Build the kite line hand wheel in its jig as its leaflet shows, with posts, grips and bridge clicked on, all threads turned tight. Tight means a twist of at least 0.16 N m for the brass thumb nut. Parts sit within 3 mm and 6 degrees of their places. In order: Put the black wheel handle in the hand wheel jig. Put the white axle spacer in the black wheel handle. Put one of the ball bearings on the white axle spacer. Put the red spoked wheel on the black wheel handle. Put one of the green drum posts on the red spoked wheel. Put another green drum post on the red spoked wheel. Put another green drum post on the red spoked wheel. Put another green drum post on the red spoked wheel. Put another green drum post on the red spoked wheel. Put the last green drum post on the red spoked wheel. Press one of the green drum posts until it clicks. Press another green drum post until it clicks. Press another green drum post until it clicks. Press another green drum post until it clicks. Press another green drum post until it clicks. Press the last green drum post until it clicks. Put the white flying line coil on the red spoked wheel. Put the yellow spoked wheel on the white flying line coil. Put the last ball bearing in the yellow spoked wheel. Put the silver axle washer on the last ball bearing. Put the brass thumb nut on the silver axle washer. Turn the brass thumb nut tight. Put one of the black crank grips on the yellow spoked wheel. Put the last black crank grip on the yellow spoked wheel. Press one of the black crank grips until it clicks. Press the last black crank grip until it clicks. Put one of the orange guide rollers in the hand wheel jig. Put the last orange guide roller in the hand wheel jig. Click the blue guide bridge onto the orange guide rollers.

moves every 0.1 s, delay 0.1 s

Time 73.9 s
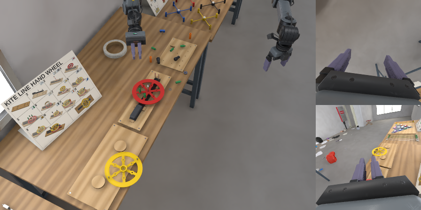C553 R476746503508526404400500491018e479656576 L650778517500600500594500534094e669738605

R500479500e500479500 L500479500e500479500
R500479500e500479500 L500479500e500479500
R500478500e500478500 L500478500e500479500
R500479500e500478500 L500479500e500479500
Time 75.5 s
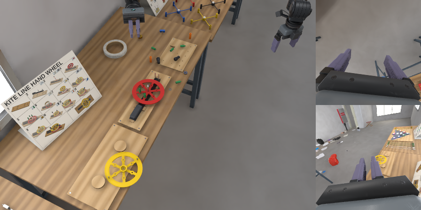C553 R476714503508526404400500491018e479625575 L650747517500600500594500534094e669704605

hold
hold
R502509510506498501500
R504521520512495502500
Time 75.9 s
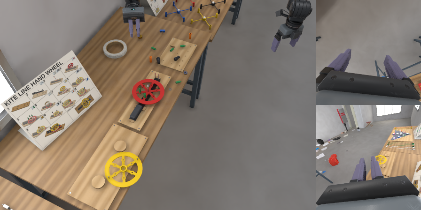C553 R476716504509529405400500490018e479624576 L650746517500600500594500534094e669704605

R505529528515493503500
R506533532518492503507
R506534535519491503500
R506534535519491504500
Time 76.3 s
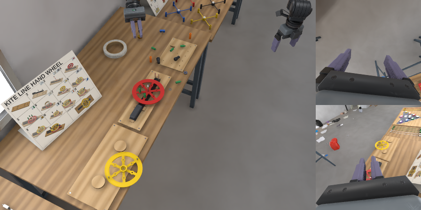C553 R478730518518553417402499478018e479621577 L650746517500600500594500534094e669704605

R507535534519491505500
R507535534519491506500
R507535534519492507500
R507534534519492507500
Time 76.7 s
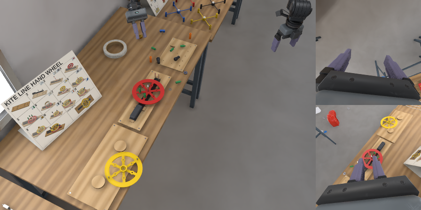C553 R481745533522575438406499466025e479619576 L650746517500600500594500534094e669704605

R507534534518491507500
R506534534518491508500
R507535535518492509500
R507535534518492509500
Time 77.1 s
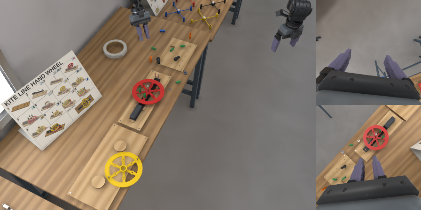C553 R484761548518591463412499453025e479622574 L650746517500600500594500534094e669704605

R506535534518492509500
R506534534517492510500
R507534534516491511500
R507535534516491512500
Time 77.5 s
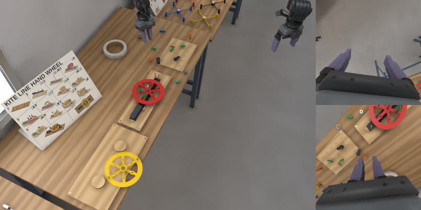C553 R487776563507599489419499442025e481631570 L650746517500600500594500534094e669704605

R506535534516492512500
R506534534515492513500
R507534534515492513500e516543485
R507535533514492513500
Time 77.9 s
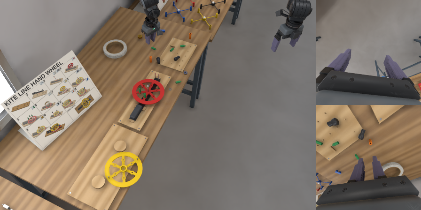C553 R490791579488598513427500432025e485648565 L650746517500600500594500534094e669704605

R507535532513492514500
R506534534513492515500
R506530530512493513500
R505524523509494511500
